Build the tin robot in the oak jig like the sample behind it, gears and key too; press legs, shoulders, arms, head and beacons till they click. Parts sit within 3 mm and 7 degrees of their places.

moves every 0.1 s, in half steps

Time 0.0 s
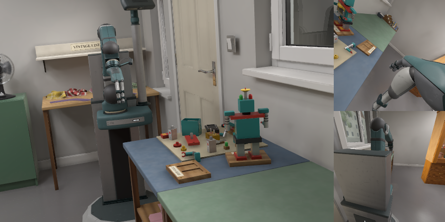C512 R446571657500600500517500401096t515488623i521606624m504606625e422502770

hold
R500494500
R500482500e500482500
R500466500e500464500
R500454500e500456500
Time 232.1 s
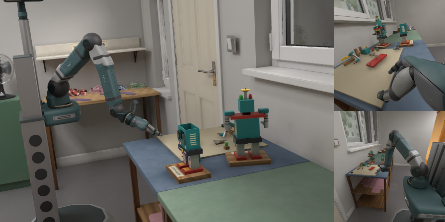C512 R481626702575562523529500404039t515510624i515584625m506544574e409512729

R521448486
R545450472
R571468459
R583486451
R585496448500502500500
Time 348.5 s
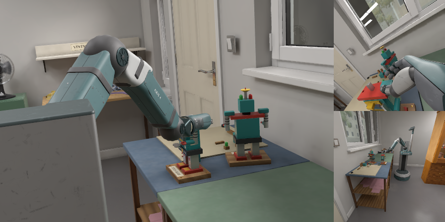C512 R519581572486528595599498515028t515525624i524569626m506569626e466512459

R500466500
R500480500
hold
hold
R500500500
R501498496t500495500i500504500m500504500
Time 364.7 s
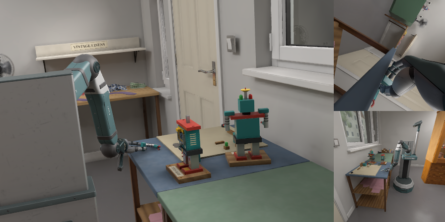C512 R462632666582527550448499585032t515523624i524570625m507570626e426529592

hold
R500482500
R500458500
R498450499
R500454500
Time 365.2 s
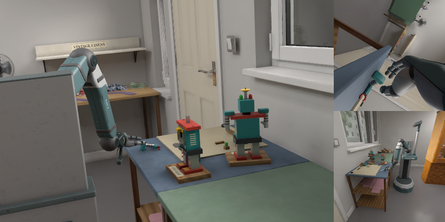C512 R462624666582527550448499585032t515523624i524570625m507570626e425523589

R500470500
hold
hold
hold
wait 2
R505466493499502504500t500491500i500509500m500509500
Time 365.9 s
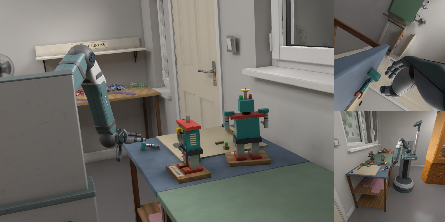C512 R462621666582527550448499585032t515523624i524570625m507570626e424520587

R511436484498506511500t500482500i500518500m500519500
R524430465498512520500t500483500
R533444452500516529500
R538458448500520532500
R539466447500520532500
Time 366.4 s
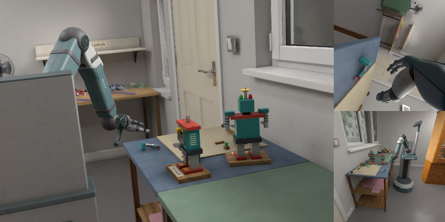C512 R468606656580544541459490591068t515505624i524588625m507589626e423504572

R539470447501522530500
R539472447501522530500
R539474447501524530500
R538474448502524528500
R538474448502524528500
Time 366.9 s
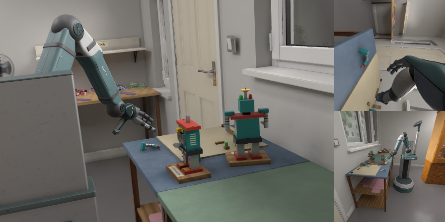C512 R478600641572565525484481597069t515505624i524588625m507589626e422495558

R540472450503526527500
R540474450503526527500
R537476450503526527500
R537476450505526525500
R537474450505528525500
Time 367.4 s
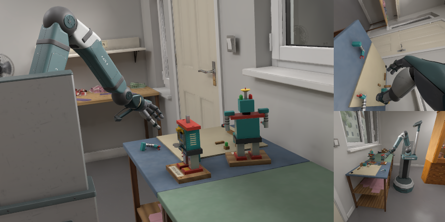C512 R487593628557581512513476596069t515505624i524588625m507589626e420489547

R538476451505528525500
R538476451506528523500
R537476450506528523500
R537476450506528523500
R537476450507528522500
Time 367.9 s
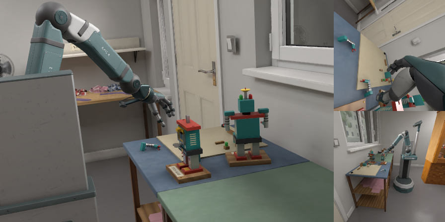C512 R495587614539592504543477587069t515505624i524588625m507589626e418486539

R537478450507530522500
R537478450508530520500
R536478452508530520500
R536478452506530519500
R535478449506530519500
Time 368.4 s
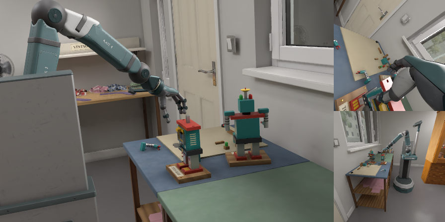C512 R504581602521598503570483570069t515505624i524588625m507589626e417485533

R535478449508530517500
R534480451509532518500
R534480451509532518500
R534480451508532517500
R534478451508530517500
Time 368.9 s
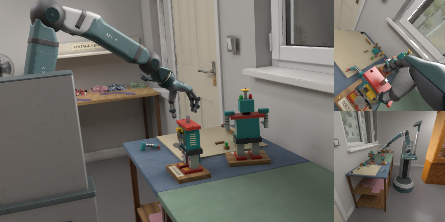C512 R512576589505600507589492545069t515505624i524588625m507589626e417485530

R532482454507530515500
R526486462506524512500
R518490471504516508500
R509494484502508504500
hold
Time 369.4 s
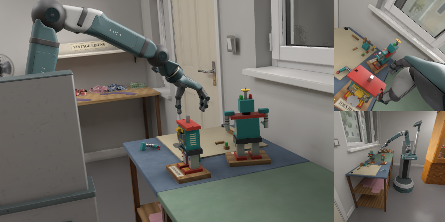C512 R517572581497599512596500527069t515505624i524588625m507589626e419485529

R501500498
hold
R501500498 B501500500
B509500500
B520500500
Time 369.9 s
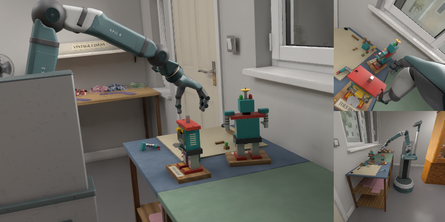C512 R517572582497599512596500527069t515505624i524588625m507589626e418485530

B527500500
B523500500
hold
hold
hold
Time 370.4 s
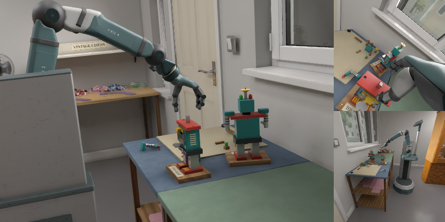C512 R515572589497599512596500527069t515505624i524588625m507589626e416485539

hold
hold
hold
R500524500
R498550503
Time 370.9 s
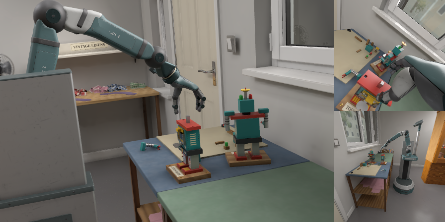C512 R515576590497599512596500527069t515505624i524588625m507589626e417485539

R498558503502502501500
R499552502
R499540502
R499530502
R500516500
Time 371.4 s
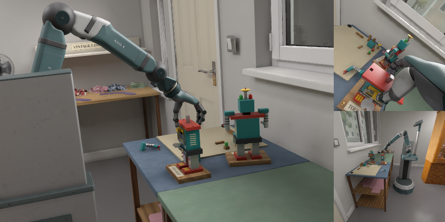C512 R514587590497599513597500526069t515505624i524588625m507589626e422487542

hold
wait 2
Rt500506500i500495500m500495500
hold
Ri500495500m500495500
Rt500505500i500495500m500495500
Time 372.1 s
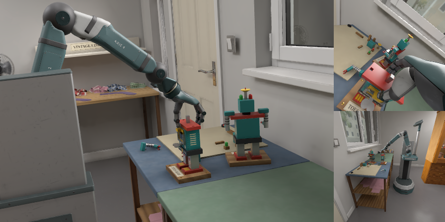C512 R514587590497599513597500526059t515510624i524584625m507584626e423487542

Rt500504500i500495500m500495500
Rt500504500i500495500m500495500
Rt500504500i500495500m500494500
Rt500499500i500499500m500494500
Rt500503500i500499500m500498499
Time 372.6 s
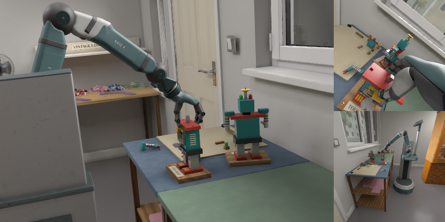C512 R514587590497599513597500526051t515512624i524578626m507578626e423487542

Rt501510499i499496499m500497498
Rt501517498i499493499m499495498
Rt501517498i499493499m499493498
R500488500t501517498i499491499m500492499
R500466500
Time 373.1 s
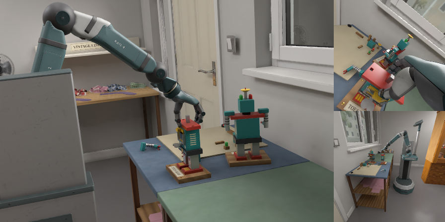C512 R514587590497599513597500526048t515515624i523578625m506578625e422487541

R500454500496494499500
R500454500489486502500m500491498
R502468501483480503500
R501484503482474502500
R501496503479472502500
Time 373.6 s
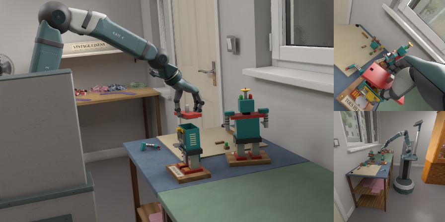C512 R514577590495600501592505539048t515514624i523577625m507578625e420486541

R501500503479470502500
R501500503481470504500
R502498501481470504500
R500500500481470504500
R499500502482470505500
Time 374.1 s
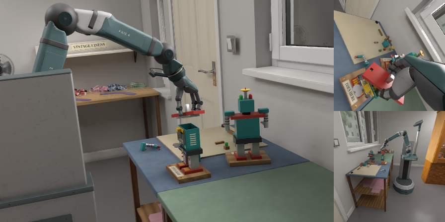C512 R515577590494598480577517561048t515514624i523577625m507578625e424488543

R499500502482470505500
R499500502483468503500
R499500502483468503500
R500500500484468506500
R500500500484468506500
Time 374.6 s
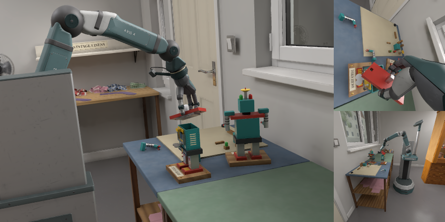C512 R515577589499593463555531577048t515514624i523577625m507578625e428490546

R499500502485468504500
R499500502487468505500
R500500500487468505500
R500500500487468505500
R498500499487468505500
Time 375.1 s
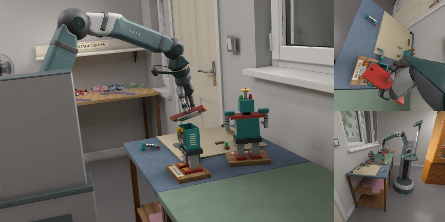C512 R515577589508587452528544585048t515514624i523577625m507578625e431492548

R498500499488466506500
R498500499488466506500
R498500499487466508500
R498500499489468509500
R499500497490468508500
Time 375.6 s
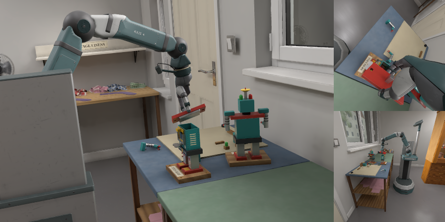C512 R515577588519582447497555584048t515514624i523577625m507578625e435494551

R498500496490466508500
R497500498492466509500
R498498499492466509500
R499500497492466509500
R501500496493466510500
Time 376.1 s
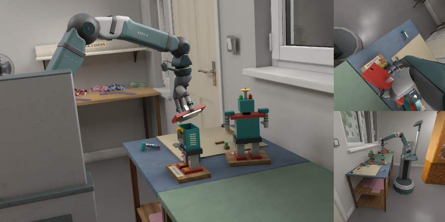C512 R515577588530580448467560573048t515514624i523577625m507578625e437496553

R499498497493468510500
R498498496493468510500
R498500496495466511500
R501500496495466511500
R499498497496466512500
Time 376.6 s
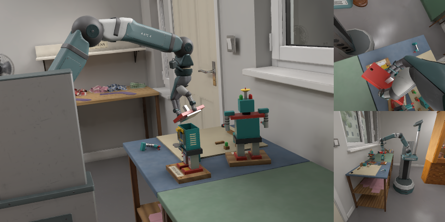C512 R515577587538581455440559555048t515514624i523577625m507578625e440498554

R499498497496466512500
R499500497496468512500
R501498496498468513500
R499498494498466513500
R501498496500466514500
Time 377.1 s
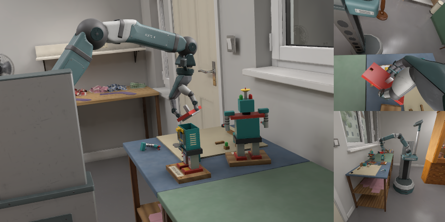C512 R515576586541585466420551531048t515514624i523577625m507578625e443500556

R501498496500468514500
R501498496500468514500
R499498497501468516500
R501498498503468514500i500492499m499492498
R502498497504468515500
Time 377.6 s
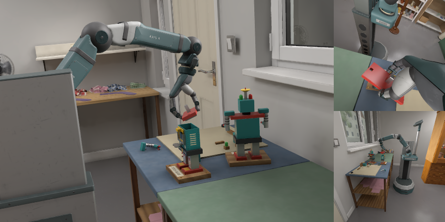C512 R515576586537591479408539504048t515514624i524577625m507578625e446503557

R501498496503468517500
R501500496503470517500
R502500497506470516500
R502500497504474515500
R501498498505482511500
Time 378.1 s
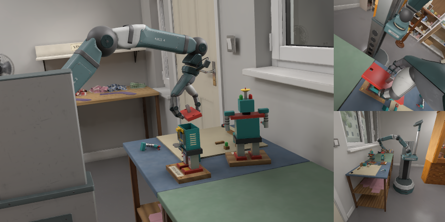C512 R515576585526596493405524479048t515514624i524577625m506578625e450507557

R500498500503490507500
R500498500501496503500
R500500500
hold
hold
hold
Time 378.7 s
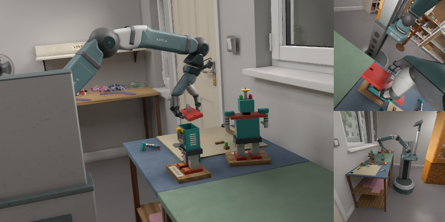C512 R516576585524597495406522475048t515514624i524577625m506578625e451508558

hold
R499500502
hold
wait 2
R497506508497500505500
R495514518492500512500
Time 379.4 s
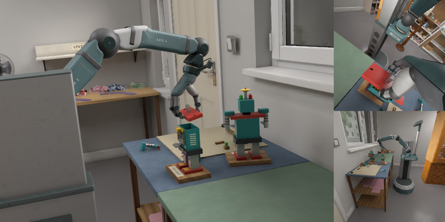C512 R515577585523597494406520474048t515514624i524577625m506578625e451509559

R496518524488500514500
R497518522488500514500
R496516519489500512500
R498512513492500509500
R498506506
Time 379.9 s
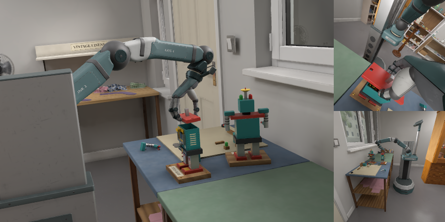C512 R514581591511598484404506473048t515514624i524577625m506578625e458520565

hold
R498498499500500500500
R500500500
B501500500
B508500500
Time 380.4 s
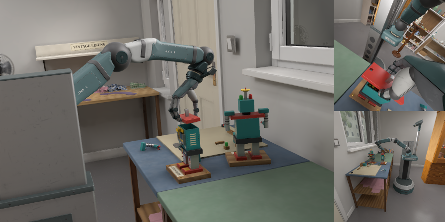C512 R513581591510598484404506473048t515514624i524577625m506578625e458520566

B517500500
B521500500
B514500500
hold
R502498494
